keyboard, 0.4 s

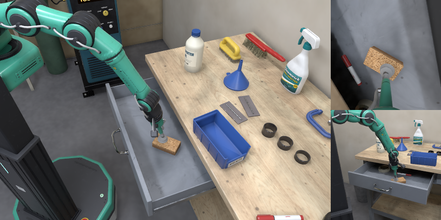R 0 944 724, 21 97 10, -97 22 -10, 0. Camera 967, 0 72 69, 100 -1 0

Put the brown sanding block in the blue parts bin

> d1 f1
